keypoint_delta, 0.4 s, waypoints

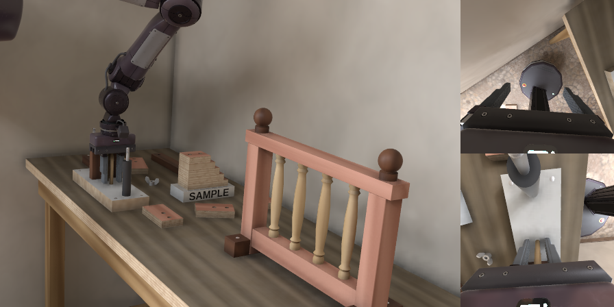R -280 493 1625, 0 100 0, -85 0 -53, 30. L -690 361 1732, 0 100 0, 100 0 -7, 110. Base. Camera 540, 2 24 97, 100 -7 0

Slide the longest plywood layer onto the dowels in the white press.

R499440500506500503498500497 L499500500 B500500500
